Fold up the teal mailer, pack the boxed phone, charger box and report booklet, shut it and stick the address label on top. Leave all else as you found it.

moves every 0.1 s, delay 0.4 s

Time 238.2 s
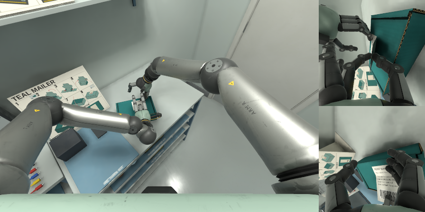C552 R464648390447584510584554490069t500456645i523543647m500542647r477541647e542559320 L473649361474537589511593464000t500509644i523413641m500493646r477422645e410585309 E500552

Rr500506501 L503497476t500510499i500491493r500483489
L500495473t500509499i500494495r500484489
R499498497m500502500 L493493470i500489491m500498500r500488491
R497495496500502500500 L486491468t500504500i500489491r500492494
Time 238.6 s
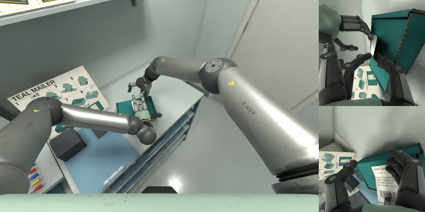C552 R464648390447584510584554490069t500456645i523543647m500543647r477542646e542559320 L474648360474537589511593464004t500513645i523412641m500491646r477421645e410586308 E500552

R495495496500508500500m500501500r500505500 L477490469m500499500r500496496
R495496495499514500500m500499500r500501499 L469489472t500500501i500496496
R495497494498517499500r500497499 L464489475t500499501i500498498
R496499495498518499500r500496500 L462489478t500498501r500498498
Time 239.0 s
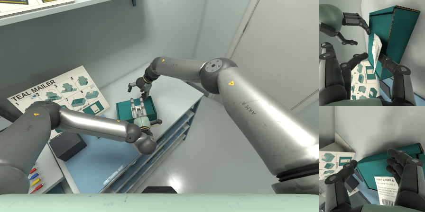C552 R464648390447584510584554491070t500456645i523543647m500543647r477544647e542558320 L473647348474537589511593464021t500523644i523407637m500484646r477402633e407588306 E500552

R496500495499518499500r500496500 L463490479t500497500r500498498
R497500495499518499500 L466490481t500497500
R497500495499517499500 L475493485t500497500
R498502494498514499500 L485496490t500497500r500495496
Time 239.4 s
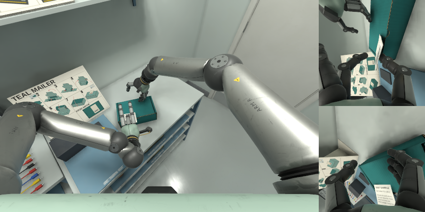C552 R461647389450585517581553475070t500456645i523543647m500544647r477547647e544556320 L460642336475537589511593464023t500524645i523399630m500483647r477401633e396584302 E500552

R499506495499508499500 L493497495t500497500
R501508496
R503505493
R504503487 Lr500498498
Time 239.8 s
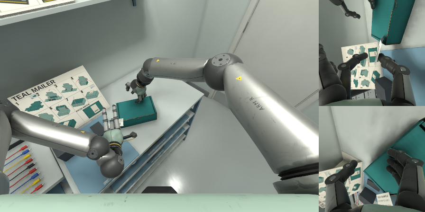C552 R460647387457586528572551453070t500456645i523543647m500543647r477543647e544556320 L446639328475537589511593464020t500521645i523397629m500483647r477403634e386576297 E500552

R504502483i500503500m500503500r500502500
R505501483i500504500r500503500
R506501482i500505500m500504500 Lr500498498
R506501482i500505500m500504500r500504500 Lt500501500r500497497
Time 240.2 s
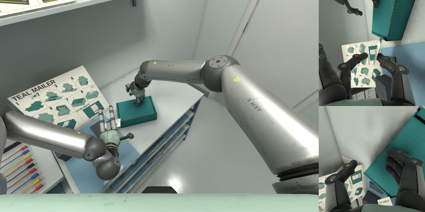C552 R460649386461587531569550447067t500456645i523540646m500541646r477541646e543557320 L444638328474537589510593464018t500519645i523397629m500483647r477399631e384576296 E500552

R506501482i500505500m500504500
R506501483i500505501m500504501
R506501483i500505501
R506502482m500504501
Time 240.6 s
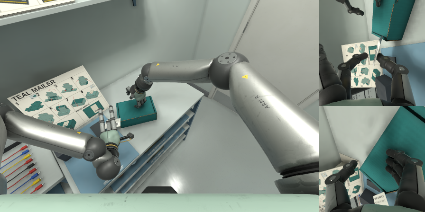C552 R461649379461587531569550447068t500455645i523541646m500541646r477541646e548555321 L444638327474537589510593464018t500518645i523397629m500483647r477400631e384576296 E500552

R506502482m500504500r500502500
R506502483i500505500
R504503489
R502504495
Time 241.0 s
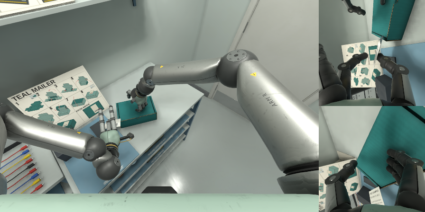C552 R463649373461587531569550448069t500456645i523542647m500543647r477543646e553554322 L444638327474537589510593464018t500519645i523397629m500483647r477399631e384576296 E500552

R502505497r500501501
R502506497i500506500
Rr500501501 Lt500501500
R501506497m500505500
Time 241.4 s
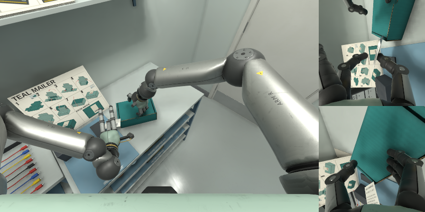C552 R465650367461586531569550448070t500456645i523542647m500543647r477544646e556553322 L444638328474537589510593464019t500519645i523397629m500483647r477399631e384576296 E500552

Ri500507500
hold
Ri500508500m500506500
hold
Rr500503500 Lt500499500
Ri500509500
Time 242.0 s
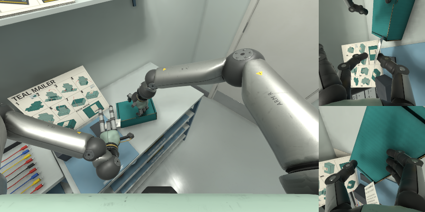C552 R465650367461587530569550448068t500456645i523541646m500542646r477542647e556553322 L443638328474537589510593464019t500520645i523397629m500483647r477399631e384576296 E500552

Rm500507501 L501500500
Rr500503501
hold
Ri500509501
Rm500507500 L501499500
hold
R502500498r500503500e502498500 L501493500500500499500
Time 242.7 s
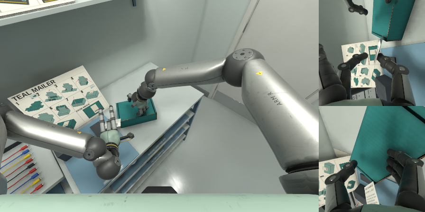C552 R465650367461587531569550448069t500456645i523543646m500542647r477543647e556553322 L444639328474537589510593464019t500519645i523397629m500483647r477399631e384576296 E500552

R502488498 L503483501501500498500t500500499
R506481505500496502500r500501500 L506480506501499497500
R511482514500490503500i500498500m500497500r500499500 L511485514501499497500
R516486521501487503500i500494500m500495500r500498500 L516492522501499497500
R518489524501485503500i500493500 L519496528501499496500
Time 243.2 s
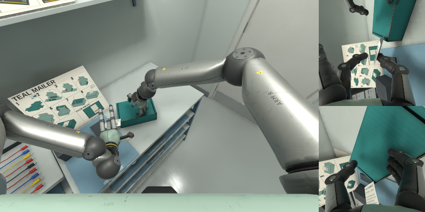C552 R465649367461587530569549448073t500456645i523546647m500547647r477545647e556553322 L444637328475537589512593464019t500519645i523397629m500483647r477399631e384575296 E500552

R517491525501484503500m500497500 L520498530501499496500t500501501
R516491524501483503500m500498500 L519498530502500496500
R512493519501484503500 L519499528501500497500
R506496515501485503500 L520500526501500498500
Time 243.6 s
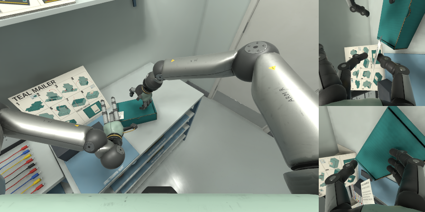C552 R469643374454585525575552459072t500456645i523547647m500545647r477544647e562549322 L449632336475538589517592466018t500519644i523397629m500483647r477399631e383574296 E500552

R502499512501485503500 L521503524
R501500511501486503500 L520504523t500499500
R502501511501486502500 L520505522
R501500510501486502500 L521506522
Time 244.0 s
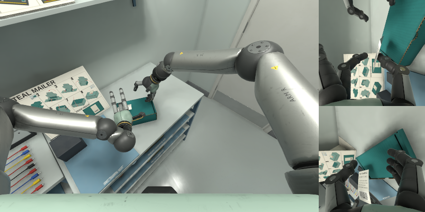C552 R475640383446583513580556478070t500456645i523544647m500543647r477544647e564548322 L457631349475538589522592467019t500520645i523397629m500483647r477399631e388576299 E500552

R500499507501489502500 L519508519
R499500501501495502500 L513511512
R498501498 L508514505
R498501497 L505515501
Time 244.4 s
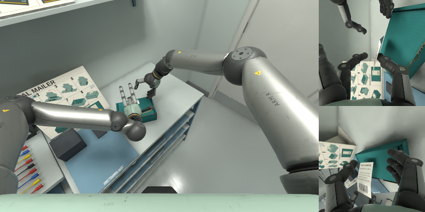C552 R475640388441581502581559497070t500456645i523544647m500543647r477544647e556552322 L466634360476537590522592468019t500520645i523397629m500483647r477399631e396579303 E500552

R497501496 L503516497
R497501496 L502515495
R497501497 L502513494
R497501497 L502511494
